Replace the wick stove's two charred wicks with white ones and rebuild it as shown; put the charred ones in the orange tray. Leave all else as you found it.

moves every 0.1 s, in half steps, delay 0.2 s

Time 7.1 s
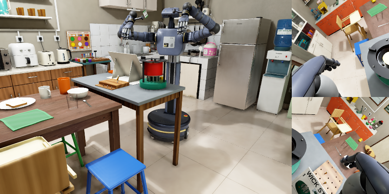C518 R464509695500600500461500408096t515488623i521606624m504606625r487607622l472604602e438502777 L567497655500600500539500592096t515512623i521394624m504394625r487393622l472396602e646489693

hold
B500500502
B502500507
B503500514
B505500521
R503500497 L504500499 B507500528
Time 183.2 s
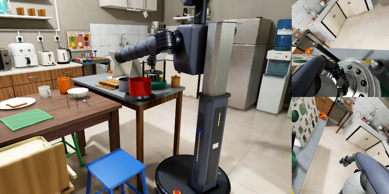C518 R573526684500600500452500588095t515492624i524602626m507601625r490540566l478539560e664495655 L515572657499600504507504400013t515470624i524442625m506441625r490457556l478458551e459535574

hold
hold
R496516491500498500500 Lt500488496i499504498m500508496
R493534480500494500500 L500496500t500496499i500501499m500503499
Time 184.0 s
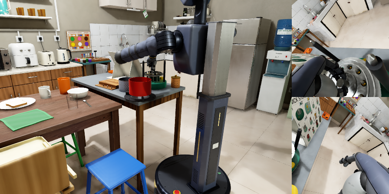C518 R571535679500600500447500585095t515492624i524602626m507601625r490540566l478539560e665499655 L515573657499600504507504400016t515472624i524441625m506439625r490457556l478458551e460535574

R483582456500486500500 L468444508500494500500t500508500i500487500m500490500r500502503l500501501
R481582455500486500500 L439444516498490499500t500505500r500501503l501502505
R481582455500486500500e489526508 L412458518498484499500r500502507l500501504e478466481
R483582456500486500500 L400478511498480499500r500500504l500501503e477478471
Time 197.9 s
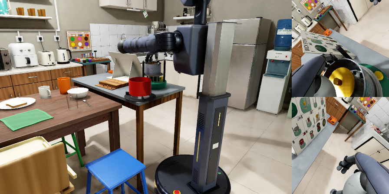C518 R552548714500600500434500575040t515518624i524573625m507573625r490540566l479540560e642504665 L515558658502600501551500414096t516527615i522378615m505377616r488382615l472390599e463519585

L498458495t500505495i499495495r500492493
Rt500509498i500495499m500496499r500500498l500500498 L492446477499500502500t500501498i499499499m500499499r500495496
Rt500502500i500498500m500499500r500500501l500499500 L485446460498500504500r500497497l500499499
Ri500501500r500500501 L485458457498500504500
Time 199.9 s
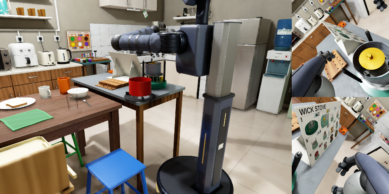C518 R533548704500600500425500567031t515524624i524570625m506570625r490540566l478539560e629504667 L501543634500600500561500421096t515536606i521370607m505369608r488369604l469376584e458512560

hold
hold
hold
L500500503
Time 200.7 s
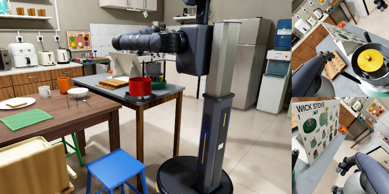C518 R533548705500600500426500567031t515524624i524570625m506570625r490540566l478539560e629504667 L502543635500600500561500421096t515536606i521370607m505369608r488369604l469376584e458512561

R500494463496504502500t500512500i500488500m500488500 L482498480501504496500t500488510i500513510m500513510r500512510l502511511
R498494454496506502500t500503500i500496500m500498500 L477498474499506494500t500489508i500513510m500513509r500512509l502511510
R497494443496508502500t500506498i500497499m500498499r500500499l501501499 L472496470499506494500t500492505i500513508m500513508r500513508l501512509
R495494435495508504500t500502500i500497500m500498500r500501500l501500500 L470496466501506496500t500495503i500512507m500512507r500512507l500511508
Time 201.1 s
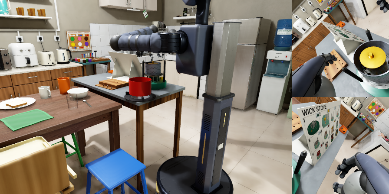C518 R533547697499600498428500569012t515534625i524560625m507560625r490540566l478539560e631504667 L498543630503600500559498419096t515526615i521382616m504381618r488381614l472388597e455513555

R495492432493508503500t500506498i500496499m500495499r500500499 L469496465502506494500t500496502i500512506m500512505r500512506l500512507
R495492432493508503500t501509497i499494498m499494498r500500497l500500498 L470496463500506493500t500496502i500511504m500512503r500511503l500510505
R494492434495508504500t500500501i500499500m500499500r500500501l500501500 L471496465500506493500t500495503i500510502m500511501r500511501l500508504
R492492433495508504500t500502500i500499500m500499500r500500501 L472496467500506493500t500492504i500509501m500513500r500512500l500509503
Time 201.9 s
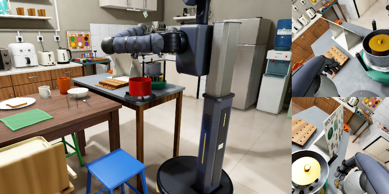C518 R530544667493599491437503578000t516543622i523555624m506555624r490541564l479539558e630502667 L486541615512599500550494414085t515511623i521411625m504411625r488410622l473416611e448515530

R490498431494510501500e472488502 L475500467502506494500t500488500i500512500m500512500r500512500l500508499e498494444
R489502433496510502500e467488501 L476506465501506496500t500487500i500512500m500512500r500512500l500512500
R489510433495508504500e467496501 L477512466499506494500t500487500i500512500m500512500r500512500l500513500
R489518433493508503500 L476520468500506493500t500487500i500512500m500512500r500512500l500512500
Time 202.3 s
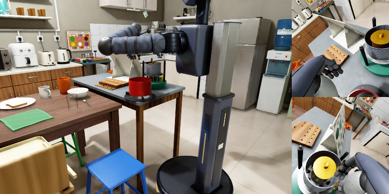C518 R528543652490599488443504582007t515536624i524558626m506558625r490540566l479539560e623499667 L480541608516599500546492411055t515496624i521426625m504426625r488425622l473427609e447515517

R487522436493508503500 L478524469500506493500t500487500i500512500m500512500r500512500l500505500
R487524436495508504500 L479526468499506494500t500487500i500505500m500505500r500505500l500505500
R487526436496508502500 L481528469501506496500t500488500i500505500m500505500r500505500
R488528437494506501500 L482530470501506496500t500488500r500503500
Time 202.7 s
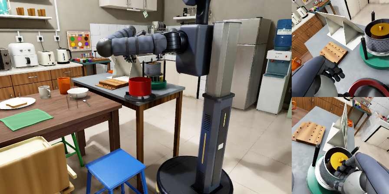C518 R525548637486598484448507585007t515536624i524558626m506558625r490540566l479539560e614501667 L475546601521598499541490409027t515481624i521439625m504440625r488439622l473437609e448516505

R487530439493506503500 L482534470499506494500t500488500i500503500
R486532441495508504500 L482534470500506493500t500498500
R486532441495508504500 L482534470502504494500t501494498i500504499m500502499
R486532441496508502500 L483534468501504496500t500497500i500501500m500501500
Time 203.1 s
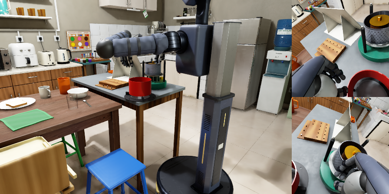C518 R522555623483597481453509588007t515536624i524558626m506558625r490540566l479539560e602504665 L472553594525597498536488407012t515469624i521442626m504442625r488441622l473440609e451516494

R486532441496508502500 L485536469499506494500t501492498i500503499m500502499
R483532441495506504500 L485536469499506494500t501488497i500505498m500503499
R484532444495506504500 L485534469501506496500t500501500i500499500m500499500
R485530445496508502500 L487532471501506496500t500498500i500501500m500500499
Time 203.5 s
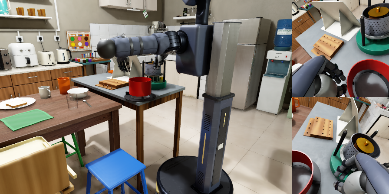C518 R518562610480596479458511590007t515536624i524558626m506558625r490540566l479539560e588510661 L468561587529596497532487406002t516462623i521446624m504444625r488441622l473440609e454515485

R488526452496506502500 L489528475501504496500t499505503i500496502m500497501
R489522460496504502500 L491524479501504496500t500499500i500501500m500500501
R491516471496504502500 L493518485t499502501i500497500m500499501
R494510481 L497512490500502497500i500498500
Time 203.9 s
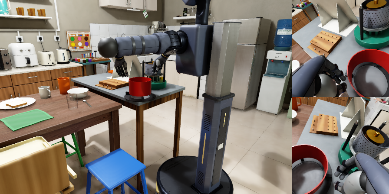C518 R515568599477595477462513592007t515536624i524558626m506558625r490540566l479539560e578515655 L466567581532595496528487405005t515463624i521444625m504443625r488441622l473440609e457513480

R499506492500502500500
R501502498
hold
hold
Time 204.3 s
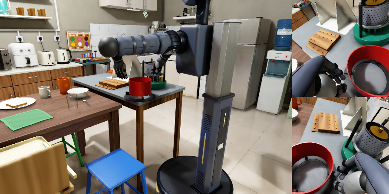C518 R515569596476594477464514592007t515536624i524558626m506558625r490540566l479539560e575516654 L465569580534594496527486405007t515464624i521442625m504443625r488441622l473440609e457513479

R500516500 L500516500
R498532499 L501534498499500502500
R496540499 L504542501
R494540498499498502500 L506538502
R491524496 L510524503
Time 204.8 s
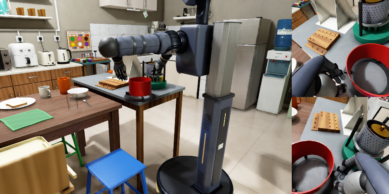C518 R514574596476594477464514592007t515536624i524558626m506558625r490540566l479539560e575519653 L465574580533594495527486405007t515464624i521442625m504443625r488441622l473440609e457514480

R488506496500500500500 L514508505
R489496495 L512496504
R492488497 L510488503
R493474500 L510476503
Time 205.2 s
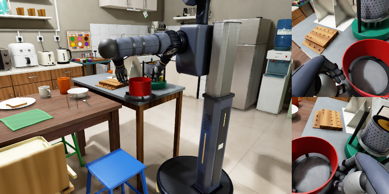C518 R512578596477594476463514592007t515536624i523557625m506558625r490541566l479539560e574521652 L467578580533594495527486405006t515464624i521443625m504443625r488441622l473440609e457515480

R494466498i502503501 L510466503
R495464496i502504501 L510464503
R495466496i502505501 L509468501
R494476498i503506502 L509480501i502498501
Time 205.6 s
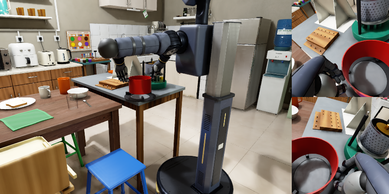C518 R512573596477594476463514592006t515536624i522554624m506558625r490541566l479539560e573518652 L467573581532595495527486405006t515464624i520443625m504443625r488441622l473440609e457514480

Ri503507502
Ri503507502 Li502497501
Ri503508502 Li502497501
R494494498 L511496505
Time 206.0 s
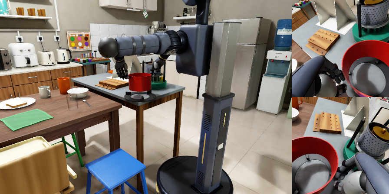C518 R512570596477594477463514592006t515536624i523555624m506558625r490541566l479539560e573516652 L467570580532595495528486405006t515464624i520444625m504443625r488441622l473440609e457513479

R498478506i503508503 L514480515
R503456517499502502500i503508503 L518460526i502496501
R506436529499504502500 L525440538501506498500
R510420537 L528422547
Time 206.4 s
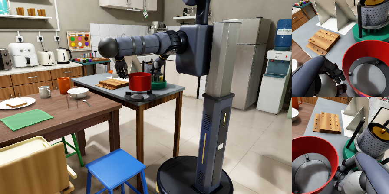C518 R513567597477595477464514592007t515536624i524557625m506558625r490541566l479539560e575514654 L467567582532595495528486405006t515464624i521443625m504443625r488441622l473440609e456514482

R514414539499502504500e541436522 L529414553502506497500i502496501e473502564
R512412541500504503500e543422516 L530414554502508497500
R511410540500504503500e543430512 L529414553501508498500
R512408538499504504500i503506501e548446512 L529414553500508497500
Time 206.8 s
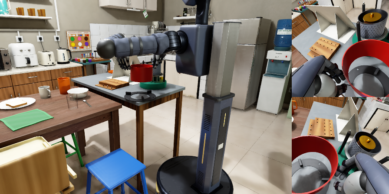C518 R516551606476595478467514593007t515536624i524558626m506558625r490541566l479539560e584500658 L471550592532595495525487404006t515464624i521443625m504443625r488441622l473440609e451515494

R514410539e546458508 L529412553
R514414542500502503500 L530414554501506498500
R517424552500504503500e557456507 L533426563501508498500
R521438560500506503500e570454506 L538438574501510498500i502496502
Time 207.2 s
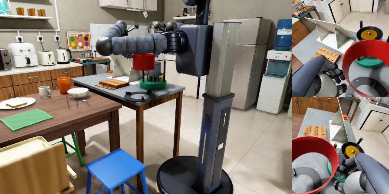C518 R520532615476595479470514594007t515536624i524558625m506558625r490541566l479539560e595490661 L474532603532595494522487403007t515464624i521442625m504443625r488441622l473440609e447512511

R525454568500506503500e570476509 L541456584501512498500
R528468574500508503500e568498512 L545470592504512498500
R528482577500508503500 L546484597504510498500i502497501
R527492579500506503500 L546494597501510498500
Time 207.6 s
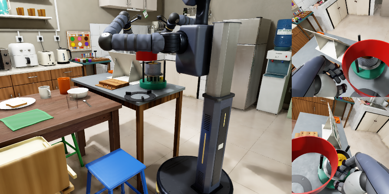C518 R527521629475595481475513596007t515536624i524558625m506558625r490541566l479539560e610485663 L480520619531595493516487402007t515464624i521442626m504443625r488441622l473440609e448508533

R527502579500506503500 L545504594501512498500
R528514574502508504500 L545514592503512500500
R525532568502506504500 L544534583504510498500i502497500
R519552556500504503500 L538554570504508498500
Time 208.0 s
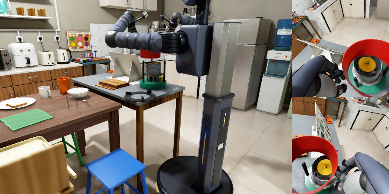C518 R534520647473595483482512597007t515536624i524558625m506558625r490541566l479539560e624490665 L487520640531595491510487401007t515464624i521442626m504443625r488441622l473440609e454507553

R508574533 L527576542501506498500
R497588510500500503500 L517588517e503544502
R493592500 L512592504e497544488
R492588494 L511588498
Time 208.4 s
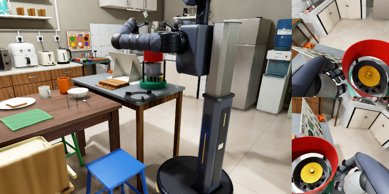C518 R539534658472595484485512598007t515536624i524558625m506558625r490541566l479539560e632499666 L491534653530595490507488401007t515464624i521442625m504442625r488441622l473440609e458514560

R494570495 L514572498
R494546498 L514550501501504498500
R494522498 L514524501
Ri504506502 Li501498501
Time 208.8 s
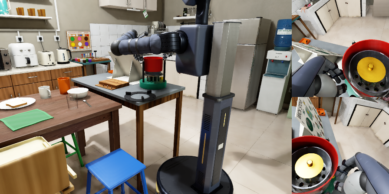C518 R539551657472595484485512598007t515536624i524558625m506558625r490541566l479539560e633507667 L491551653530595491507488401007t515464624i521442625m504442625r488441622l473440609e457522557

R494498495
hold
Ri503506502
L513500499
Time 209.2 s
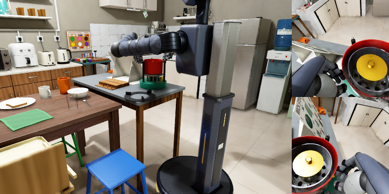C518 R539553657472595484485512598007t515536624i524558625m506558625r490541566l479539560e633508667 L491553653530595491506488401007t515464624i521442625m504442625r488441622l473440609e457522557

R494504498 L516506499
R494512498499500502500i502506502 L516514499498502496500
R492512497 L514516501
R492510497 L513512499
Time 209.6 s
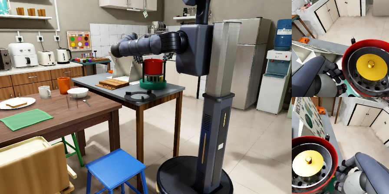C518 R539555657472595484486513598007t515536624i524558626m506558625r490541566l479539560e633508667 L491555652530595490506488401007t515464624i521442625m504442625r488441622l473440609e457523557

L513506499
R494500495499498502500i502506501 Li502497502
hold
hold
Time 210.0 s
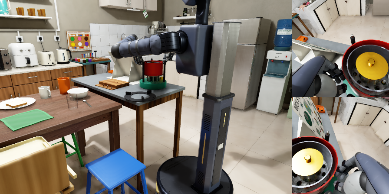C518 R539557657472595484486512598007t515536624i524558626m506558625r490541566l479539560e633509667 L491556652531595490506487401006t515464624i521443625m504442625r488441622l473440609e457524557

R493500500 Li502496501
Li502495501
hold
R495500496i503507501
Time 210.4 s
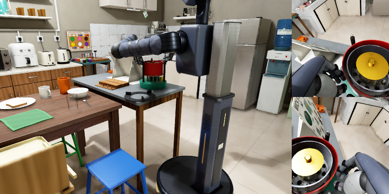C518 R539557657472595484486513598007t515536624i523557625m506558625r490541566l479539560e633509667 L491557653531595490506487401006t515464624i521444626m504442625r488441622l473440609e457524557

R501500496 L504500498
R511500495i503507501 L496500495i501494501
R515498496 L489502492
R518496496i500500501 L483496493i500498500
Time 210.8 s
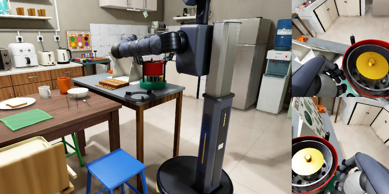C518 R540557657472595483485513598009t515536624i526562626m506558625r490541566l479539560e634509666 L491557652531594490505487401008t515464624i522440626m504442625r488441622l473440609e457524556

R512478497i498495499 L488476496i499503499
R502456497500498500500 L495456496i499504499
R489440485501494498500i498496499 L494440481500504503500
R476436468505488496500i499498500 L487434463503508507500e483464473
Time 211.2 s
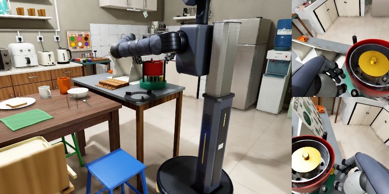C518 R542552656472594483484513598008t515536624i525560626m506558625r490541566l479539560e636507666 L489552651531594490505487401008t515464624i522440626m504442625r488441622l473440609e456522556

R457444444509480491500 L476444438506512509500
R443460425510474490500 L466462417508516513500
R435484416513472489500 L462484409508518513500
R435504416513470489500 L462506409508518513500
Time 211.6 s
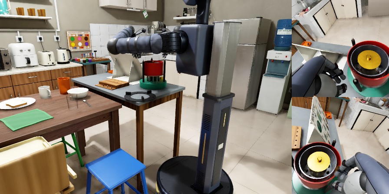C518 R534540645479597485471509595007t515535624i524558626m506558625r490541566l479539560e622499667 L484540638523597491497492400007t515464624i522442626m504442625r488441622l473440609e451517545

R443532422511472491500 L467532417506516512500
R450556432509476491500 L472554426505514511500
R456574441507480493500 L476572438505512511500
R463584449507482493500 L479584448503510510500
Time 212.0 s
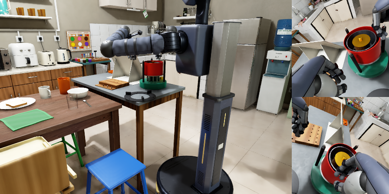C518 R521547628490599490452504588007t515535624i524558626m506558625r490541566l479539560e600499664 L476546620513599495486496401007t515464624i522442626m504442625r488441622l473440609e448520524

R467590454506484495500 L481592452503510507500e505514432
R469592458505484496500 L484594454504510508500
R472594460505486496500 L484594457504508508500
R472592460506486495500 L485592459504508505500
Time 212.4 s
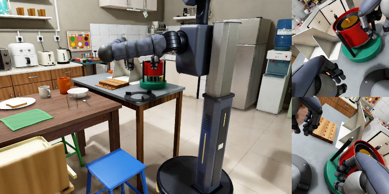C518 R514566617495600494441502581007t515536624i524558626m506558625r490541566l479539560e585508659 L471566609506600497478498402007t515464624i522442626m504442625r488441622l473440609e449524509

R474590461505488496500 L484590461504508505500
R476582465505488496500 L484584461503506507500
R481564472504490498500 L489564470502504504500
R488542482503494500500 L494542481502504504500
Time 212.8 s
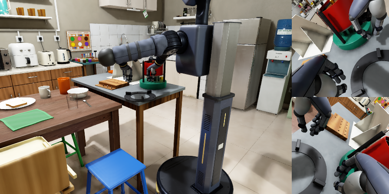C518 R507588608500600499433501574007t515535624i524558626m506558625r490541566l479539560e574518653 L467588599501600499472500404007t515464624i522442626m504442625r488441622l473440609e451528499

R496520492 L497520490
hold
R500500500
hold
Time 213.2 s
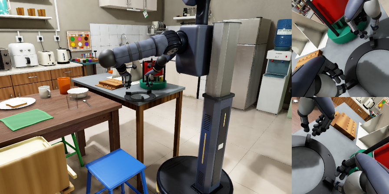C518 R506592607500600500432500573007t515536624i524558626m506558625r490541566l479539560e571521650 L466592597499600500471500404007t515464624i522442626m504442625r488441622l473440609e452528497

Rt500496500i500505500m500505500 L502500501t500505500i499496500m500495500r500496500l500495500
R500504500t500491500i500509500m500509500 L500506503t500509500i499492500m500491500r500491500l500491500
R500512500 L499514502i500492500
R499520502500498500500 L499520502500500497500
R499524502 L499524502m500498500
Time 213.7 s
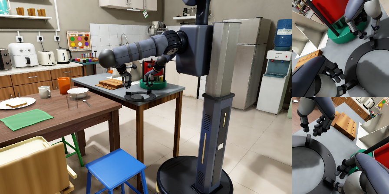C518 R506593607500600500432500573018t515530624i524563626m506564625r490541566l479539560e571522650 L466593597499600500471500404018t515470624i521437625m504437625r488436622l473434609e452529497

R502526501 L500526500
R500528500 L502526501
R500526500 L502526501
R502522501 L501524498
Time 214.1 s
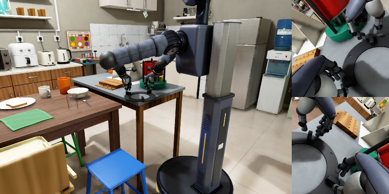C518 R506598607500600500431500573025t515527624i524567626m506567625r490541566l479539560e571525649 L466598598501600500471500404025t515473624i521433625m504433625r488433622l473431609e452531499

R502516501 L500516497
R500510500 L500510500
R500506500
L500502500
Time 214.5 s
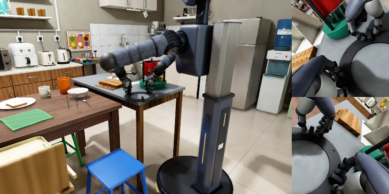C518 R506603607500600500431500573025t515527624i524567626m506567625r490541566l479539560e571527649 L466603598501600500471500404025t515473624i521433625m504433625r488433622l473431609e453533499

hold
hold
Rt500504500i500495500m500496500 Lt500496500i500505500m500504500r500504500l500504500
Rt500505500i500494500m500495500 Lt500495500m500505500r500505500l500505500
Ri500494500m500495500 Li500506500m500505500r500505500l500505500
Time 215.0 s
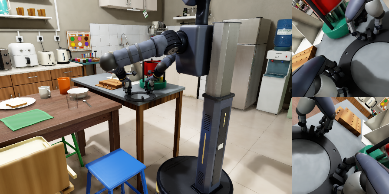C518 R506603607500600500431500573025t515527624i524567626m506567625r490541566l479539560e571528648 L466603598501600500471500404025t515473624i521433626m504433625r488433622l472431609e453533499

Rt500504500i500494500m500495500 Lt500496500i500506500m500505500r500505500l500505500
Rt500503500i500494500m500495500 Lt500496500i500506500m500505500r500505500l500505500
Rt500503501i500494500m500495500 Li500506500m500505500r500505500l500505500
Rt500504501i500497500m500495500 Lt500496500i500501499m500505500r500505500l500505500
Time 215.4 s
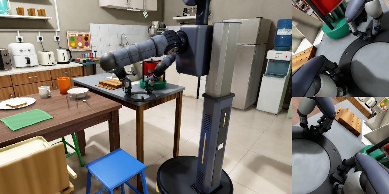C518 R506603607500600500431500573013t515532624i524559626m506561625r490541566l479539560e571528648 L466603598501600500471500404012t515468624i521440626m504440625r488439622l472437609e453533499

R501500498t500499500i500499499m500495500 Lt501495498i499504498m500501499r500506500l500506500
Rt501507498i499494498m500497499 Lt502484495i499509497m500503498r500505500
Rt502518493i498489496m499493496r500500497l500501498 Lt503475489i499515494m500506496
Rt503528488i497485494m499489493l501500497 Lt503474489i499516494m501508497
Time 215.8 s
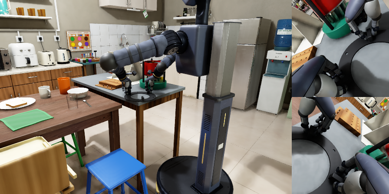C518 R506603607500600500431500573010t515532625i524557626m506556626r490541566l479539560e571527648 L466603598501600500471500404009t515466624i521442625m504442626r488446622l472444609e453533499

Rt503530487i496485494m499488493r500500497 Lt503474488i499517493m501508496r500501500l500501500
Ri496484494r500500497l501501497 Lt503474489r500501500
R500496500496500499500r500500497l501501497 L502496501496500499500
R499494502491500499500 L500494503491500499500t502475489
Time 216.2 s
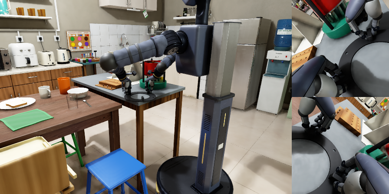C518 R506603607500600500431500573006t515534624i524556626m506556625r490540563l479539557e571528648 L466603598501600500471500404006t515464624i522443626m505442625r488448622l472446609e453533499

R500490503490500497500r500500497l500500498 L500490503490500497500
R499484502490500497500 L500484503491500499500
R500472500r500501497l500500498 L502472501
R500462500 L503462500497500500500
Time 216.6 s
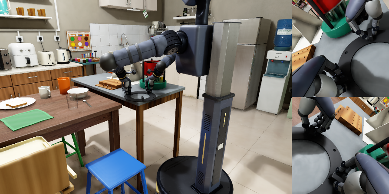C518 R506601607502600493432506573006t515534625i526555626m506555625r490540559l479540554e573526650 L466602598502600493471494404006t515464624i522443626m505442625r488449622l472446609e452533502

R500462500 L501462498
R501468498i495485493r499501498l500501499 L500468500
R500482500 L500480503
R500494500
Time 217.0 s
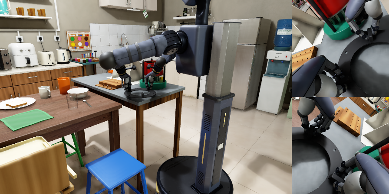C518 R506595607502600492432507573006t515534625i526555626m506555625r490541557l479540552e574522652 L466595597502600492471493404006t516464624i522443626m505443625r488449622l472446609e452530501

hold
Rm499490495r500501499l500501499 L501500498
R500496500 L501496498
R502480504 L502480504
